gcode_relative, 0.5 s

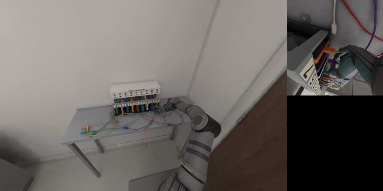R 603 -62 916, 56 82 -3, -14 6 -99, 3, tips 15 27 91, 18 48 92, 6 38 53. Base. Camera 25 140 1504, 79 -17 -59, -21 -98 0

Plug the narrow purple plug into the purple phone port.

G91 G1 X2.2 Y0.5 Z0.2 A0.1 B0.7 C0.0 S0.0
